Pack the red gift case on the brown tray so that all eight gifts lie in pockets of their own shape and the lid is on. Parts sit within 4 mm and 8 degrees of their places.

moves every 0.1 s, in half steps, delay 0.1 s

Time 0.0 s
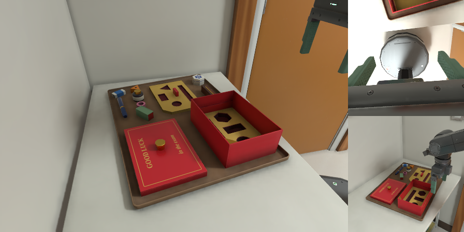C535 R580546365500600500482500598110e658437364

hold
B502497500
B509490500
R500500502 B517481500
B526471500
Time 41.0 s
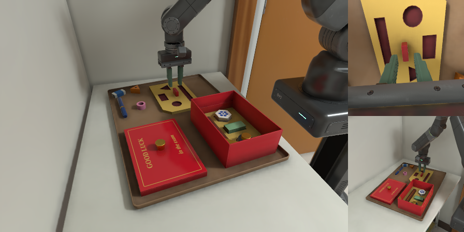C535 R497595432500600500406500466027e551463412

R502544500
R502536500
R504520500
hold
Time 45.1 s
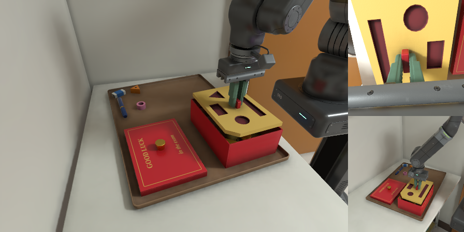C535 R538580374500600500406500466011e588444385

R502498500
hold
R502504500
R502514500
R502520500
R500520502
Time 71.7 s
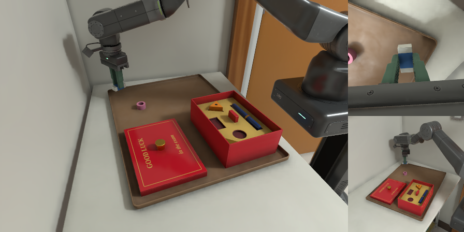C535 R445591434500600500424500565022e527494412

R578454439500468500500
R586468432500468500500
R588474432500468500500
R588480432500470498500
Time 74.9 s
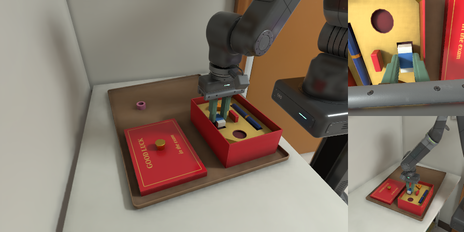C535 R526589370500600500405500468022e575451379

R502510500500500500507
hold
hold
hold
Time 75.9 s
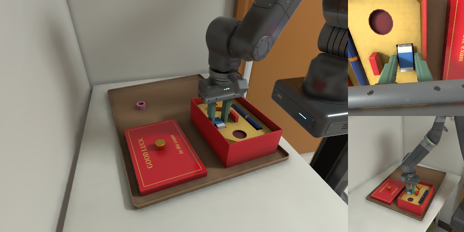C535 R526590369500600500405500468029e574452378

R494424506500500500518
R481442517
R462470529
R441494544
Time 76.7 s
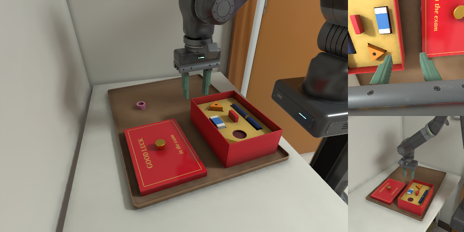C535 R509576382500600500405500468047e573450388

R422524557
R424528557
R424530557500498502500
R424532557
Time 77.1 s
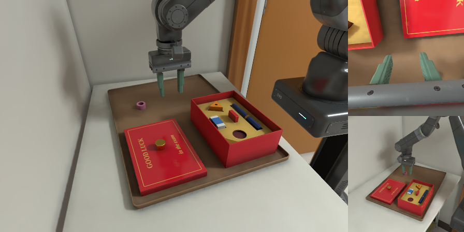C535 R492581395500600500405500468047e558459393

R426532555
R426532555
R429532553
R445526542
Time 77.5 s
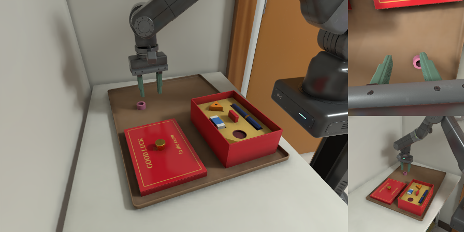C535 R475589407500600499406500467047e545470398

R462518529
R481508515
hold
hold
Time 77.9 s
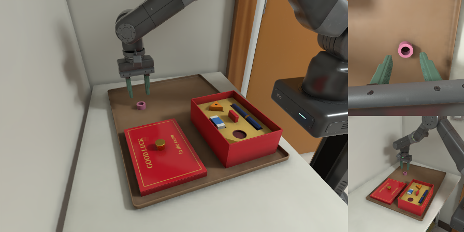C535 R465593414500600499406500467047e538478402

hold
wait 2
R502498498
hold
hold
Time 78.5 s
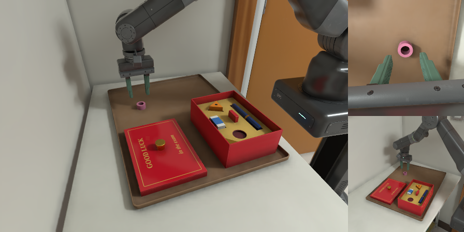C535 R465593414500600500406500467047e538478402

hold
R504522500
R506546500
R504552500
R502540500
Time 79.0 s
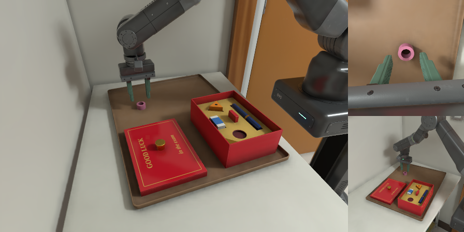C535 R466598414500600500406500467047e536480402

R500522500502500500500
R502506500
hold
R502496500500500500479
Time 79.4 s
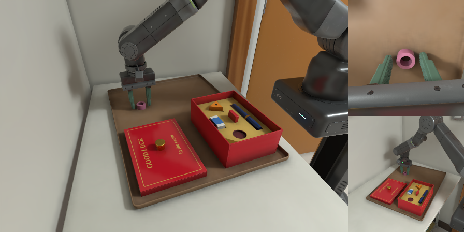C535 R466604414500600500406500467047e534483401

hold
hold
hold
hold
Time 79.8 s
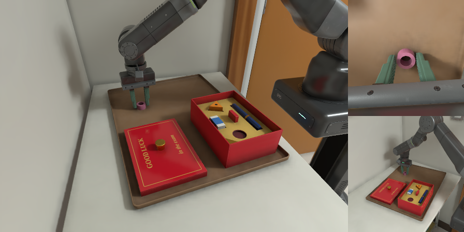C535 R466604414500600500406501467031e534483401

hold
R502498500500500500494
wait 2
R502474498
R506450496
R521432485
R540430471
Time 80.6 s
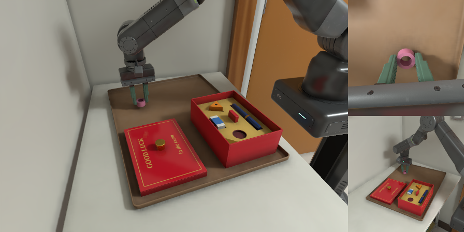C535 R467597413500600500406500467031e538477401

R561438454
R574452443
R580464438
R582474438
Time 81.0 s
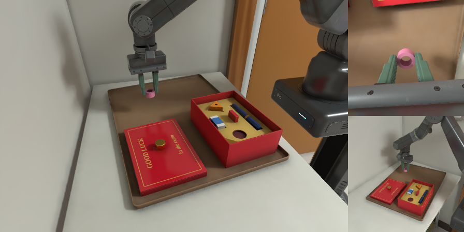C535 R478586404500600501406500467031e548467397

R586482436
R586486436
R586488436
R586492436
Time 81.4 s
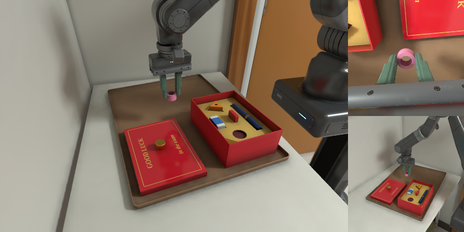C535 R496582390500600501406500467031e561457390

R586494436
R586496436
R586498436
R586500436
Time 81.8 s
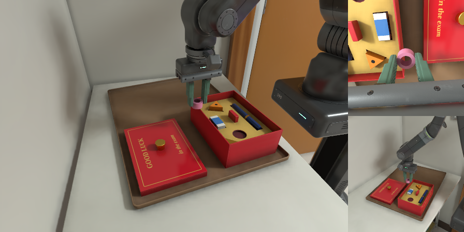C535 R517580374500600501406500467031e576450383

R586498436
R582498438
R567498449
R548500465
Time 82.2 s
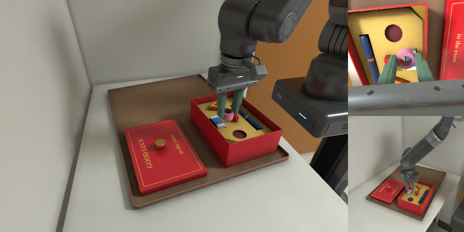C535 R533580362500600501406500467031e585447379

R523500484498500500500
R508498497
hold
hold
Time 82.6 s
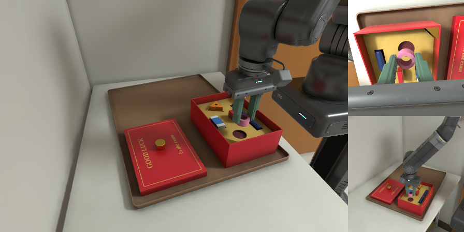C535 R539580357500600500406500467031e588446377

R500500500
hold
R500500502
R498500502
hold
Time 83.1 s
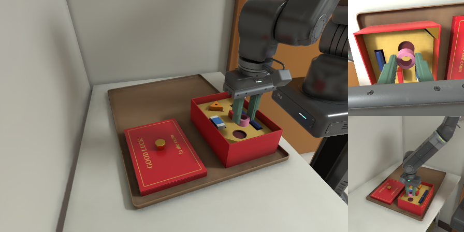C535 R539581357500600500406500467031e588446377

hold
hold
R502516502
R502534502
R502540500
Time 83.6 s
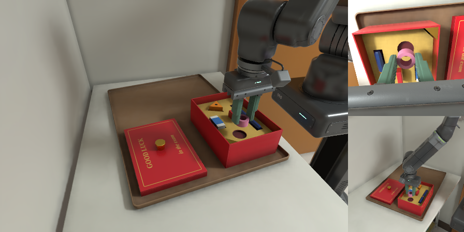C535 R539583357500600500406500467031e586448375

R500538500
R500530502
R500520502500500500510
R502510502500500500507
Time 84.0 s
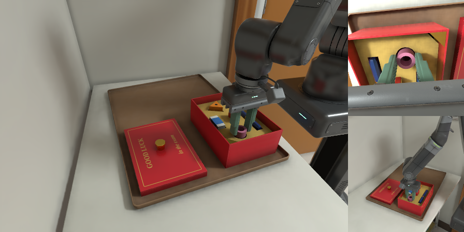C535 R539590357500600500406500467031e581451372

hold
hold
hold
hold
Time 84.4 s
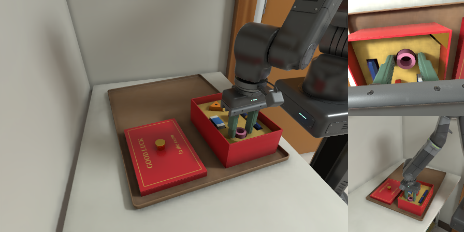C535 R539592357500600500406500467038e580451371

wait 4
R502498502
hold
hold
hold
R500478502
R496456502
